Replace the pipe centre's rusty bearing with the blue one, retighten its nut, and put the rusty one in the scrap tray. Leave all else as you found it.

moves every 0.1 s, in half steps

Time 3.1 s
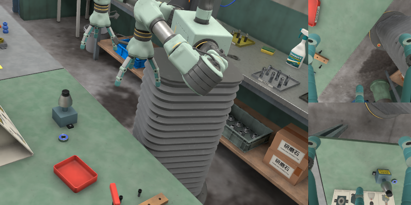C533 R463659595500600500526500403142t500418647i571541647m429541647e464615664 L507644506500600500474500596142t500582647i571459647m429459647e554607458

R502498501 L501498503
B502501505
B508503518
L502498501 B516505536
R497500496 B523508551
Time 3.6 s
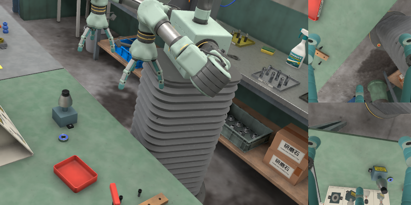C533 R460659585500600500533500406142t500418647i571541647m429541647e458615656 L511644500500600500467500594142t500582647i571459647m429459647e558607455

B527510561
B529511565
B527510563
B524509555
B518507543
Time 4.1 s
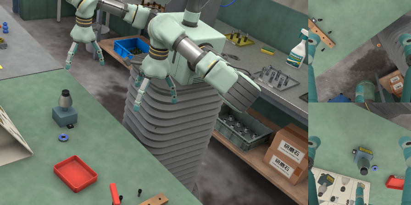C533 R453659549500600501553500415142t500418647i571541647m429541647e435615618 L522644477500600500447500585142t500582647i571459647m429459647e579607445

B511504526
hold
hold
hold
hold
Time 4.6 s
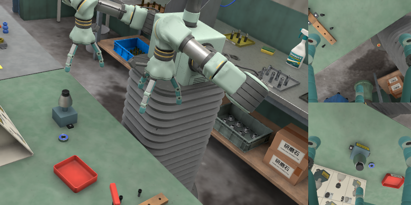C533 R453659546500600500556500417142t500418647i571541647m429541647e432615611 L524644476500600500444500583142t500582647i571459647m429459647e583607444

hold
R493504487500516500500t500502500i498499500m502499500
R491508479500532500500t500511500i491495500m509495500 L501498501
R484518466500544500500t500512500i490494500m510494500
R477528453500548500500t500510500i491495500m509495500
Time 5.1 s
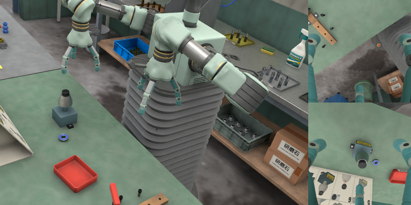C533 R451661541500600500541500409126t500429647i562536647m438536647e432616608 L524644475500600500444500583142t500582647i571459647m429459647e583607444

R471542444500550500500t500507499i491495499m509495499
R469550439500550500500t500506500i491495500m509495500
R467548437499550501500t500505500i491495500m509495500
R470542443499550501500t500506500i490494500m510494500
R476530451499550501500t500507500i490494500m510494500
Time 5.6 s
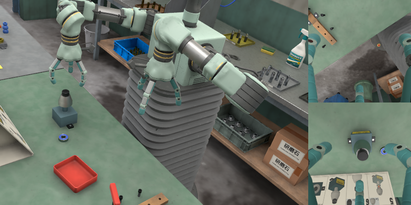C533 R444670528500600500506500400099t500438647i548528647m452528647e433623598 L524644475500600500444500583142t500582647i571459647m429459647e583607444

R481516463499546501500t500508500i490494500m510494500
R489506477500534500500t500508500i490494500m510494500
Rt500508500i490494500m510494500
Rt500508500i490494500m510494500
R500498503t500508500i489494500m511494500
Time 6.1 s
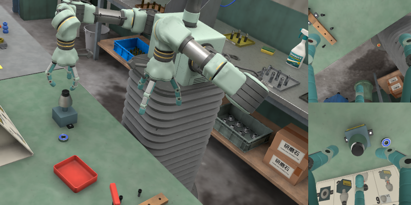C533 R442672524500600501488501401069t500451647i534519647m466519647e434626593 L524644475500600500444500583142t500582647i571459647m429459647e583607444

R501498504499500501500t500511500i489494500m511494500
Rt500512500i494497500m506497500
Rt500512500i495497500m505497500
Rt500512500i497498500m503498500
Rt500503499i495497498m505497498
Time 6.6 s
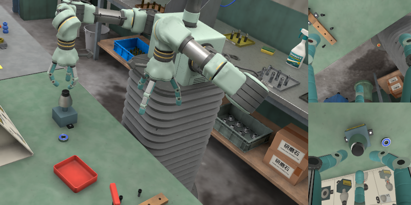C533 R442672524500600500488500401045t500467647i525514647m475514647e434626593 L524644475500600500444500583142t500582647i571459647m429459647e583607444

Rt500513496i482489492m518489492
R501506504t500503500i499499500m501499500
R503522509t500511497i490494496m510494496
R504538510t500499502i509505504m491505504
R504550510
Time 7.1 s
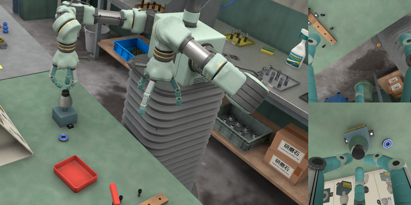C533 R443676525500600500488500401026t500476645i517510645m483510645e434628594 L524644475500600500444500583142t500582647i571459647m429459647e583607444

R503548509t500496502m492505503
R503540506
R501526504
hold
hold
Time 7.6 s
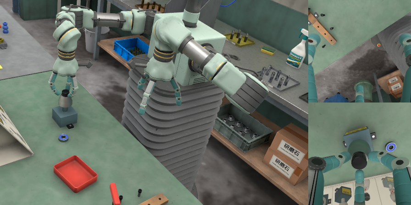C533 R443683525500600500488500401037t500473646i523513647m477513647e433634595 L524644475500600500444500583142t500582647i571459647m429459647e583607444

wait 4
R501496504
R503494506
hold
R501496504
hold
hold
Rt500505500i495497500m504498500
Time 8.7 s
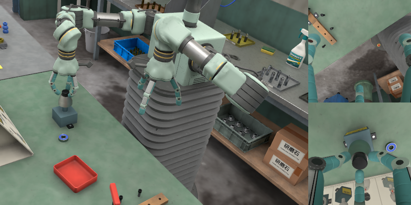C533 R443683526500600500488500401037t500473646i523513647m477513647e433634595 L524644475500600500444500583142t500582647i571459647m429459647e583607444

hold
Rt500505500i495497500m504497500
Rt500505500i495497500m504497500
Rt500505500i499500500m504497500
Rt500499500m505498500
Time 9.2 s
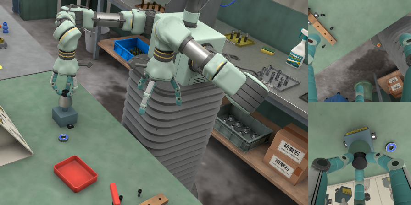C533 R443683526500600500488500401026t500479647i519511647m482510647e433634595 L524644475500600500444500583142t500582647i571459647m429459647e583607444

Rt500504498i493496497m505497498
Rt500515493i480488489m517490490
R503498503t500522489i472484482m525486483
hold
Ri474485483
Rm523486485
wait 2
Rt500522488i472482480m526485481
Rt500525486i469481477m529483478
R503496503500480500500t500527484i466479474m532481475
